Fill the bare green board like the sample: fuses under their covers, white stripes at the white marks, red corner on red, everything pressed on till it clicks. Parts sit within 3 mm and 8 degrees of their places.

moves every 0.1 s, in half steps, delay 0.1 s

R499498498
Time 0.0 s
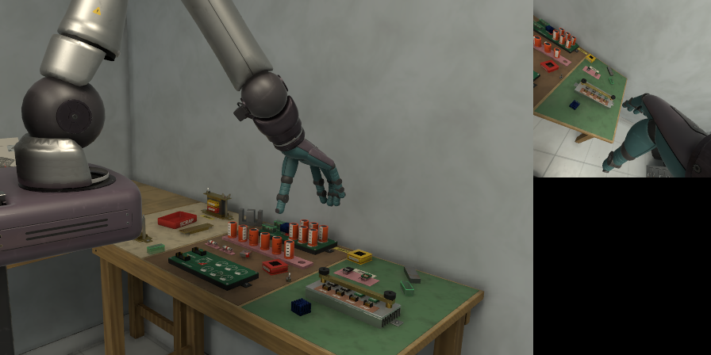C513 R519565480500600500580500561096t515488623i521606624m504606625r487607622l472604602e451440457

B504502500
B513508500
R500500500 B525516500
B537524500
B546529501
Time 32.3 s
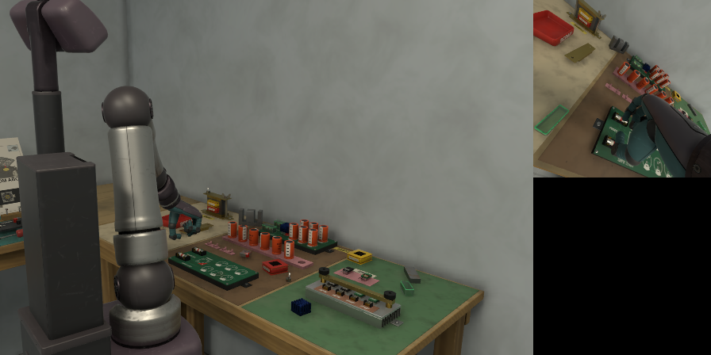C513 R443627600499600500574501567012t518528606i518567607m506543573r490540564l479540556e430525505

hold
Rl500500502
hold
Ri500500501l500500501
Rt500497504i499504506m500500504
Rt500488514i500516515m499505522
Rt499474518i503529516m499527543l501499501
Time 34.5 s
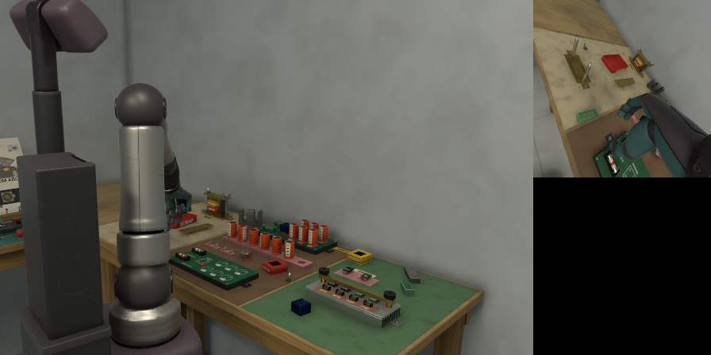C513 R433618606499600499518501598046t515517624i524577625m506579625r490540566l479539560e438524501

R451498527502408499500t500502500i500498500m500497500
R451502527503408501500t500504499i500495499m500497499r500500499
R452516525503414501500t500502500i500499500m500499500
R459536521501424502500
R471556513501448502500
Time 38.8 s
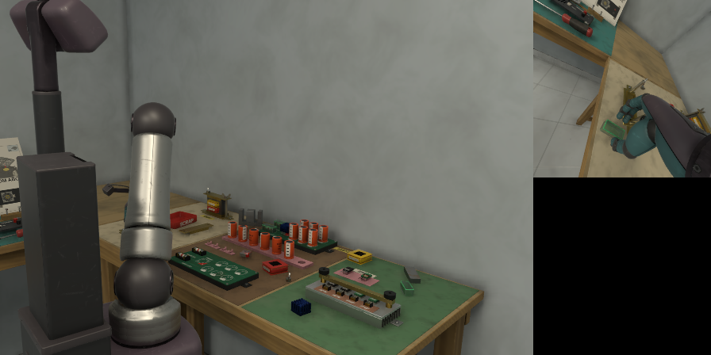C513 R399634625500600500454500589036t515522624i524572625m506572625r490540566l479539560e438535530

R498536501
R499526498t500505500i500495500m500495500
R501512497t500504500i500495500m500495500
R501504497t500504500i500495500m500495500
Rt500504500i500494500m500495500
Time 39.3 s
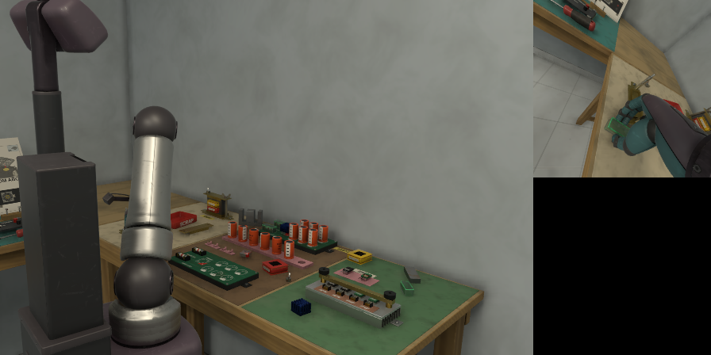C513 R399639626500600500454500589022t515528625i524565626m506565625r490540566l479539560e438538533

Rt500501500i500499500m500499500
Rt501508498i499496499m500497499l500500499
Rt501516495i499493497m500494497r500500497l500500497
Rt502521493i498490497m500491496
Rr500500497l501501497
R499492498i498489497m499490496r500500497l501501498
R499482498l501501498
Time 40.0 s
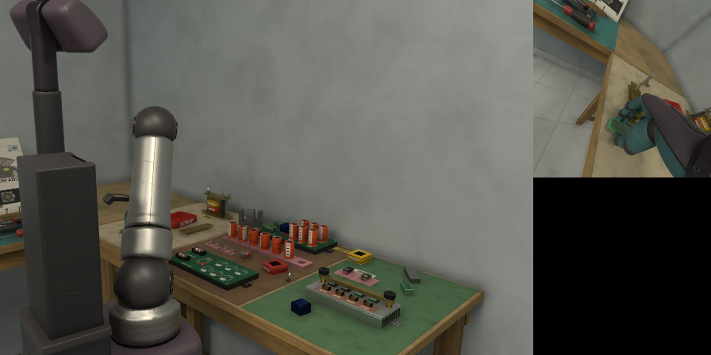C513 R399640626500600501454500589018t515530624i523563626m507563625r490540563l479539556e438538533

R499458498r500500497l500500498
R501428497
R506404495500504500500r500501497l500500498
R516392487500512500500
R538398469500532500500
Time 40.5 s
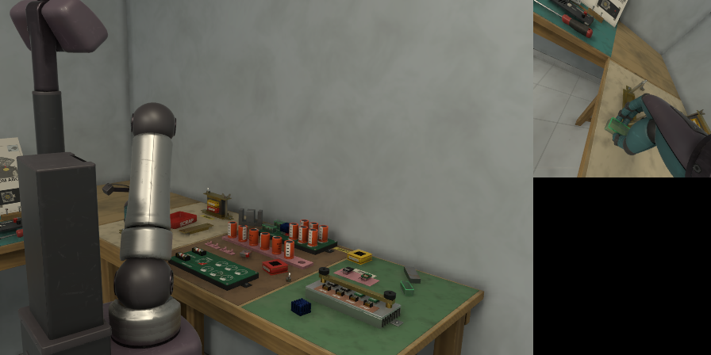C513 R399630626500600501454500589018t515530624i523563626m506563625r490540559l479540553e438535529

R569416447500556500500r500501498l500501499
R596448424498580501500
R617484409498596501500
R628520403500604500500r499502499l500501499
R633550400499608498500
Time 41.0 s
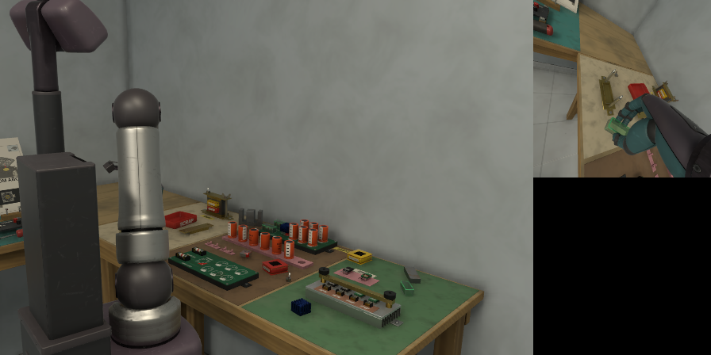C513 R413615615500600500493500600018t515530624i523563626m506563625r490542556l478541552e432526509

R630568402499604498500e459496460
R620574409499598498500e459504485
R597564426501580497500e469506500
R567544450501554497500e481504507
R537524472501530497500e493502508
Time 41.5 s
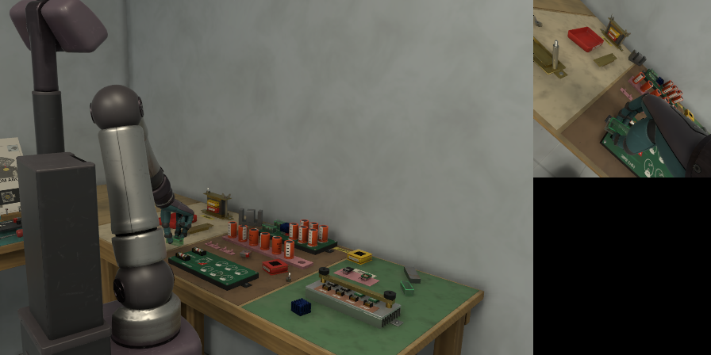C513 R438627596499600500560501580018t515530624i523563626m506563625r489543556l478542551e426525500

R518510486
hold
hold
R499500498
hold
Rt501522493i499488496m500490496
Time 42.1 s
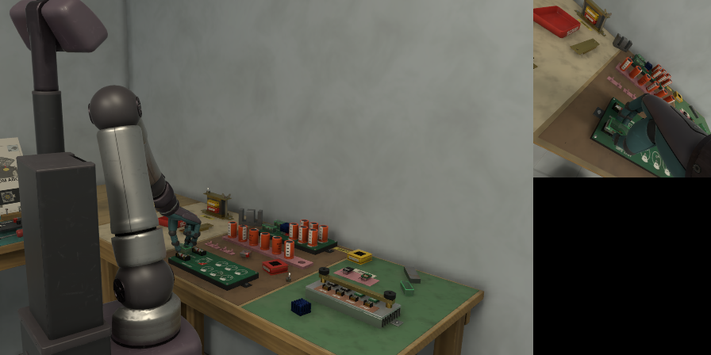C513 R443631593500600500570500572018t515530624i523563626m506563625r489543556l478542551e425525501

R499502498498502501500t502523492m500489496
R499504498i498487495m499489495
R499506498m499488495
R501506497
R501508497
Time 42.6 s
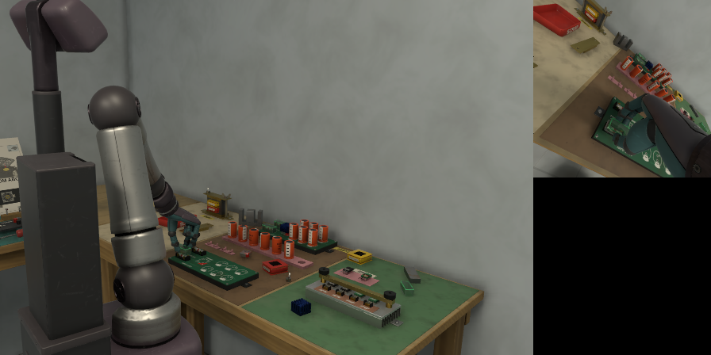C513 R443631593500600499570501571017t515530624i524562625m506563625r489543556l478542551e424525501

R501510497
R501514497
R501516497
R501518497
R499520498
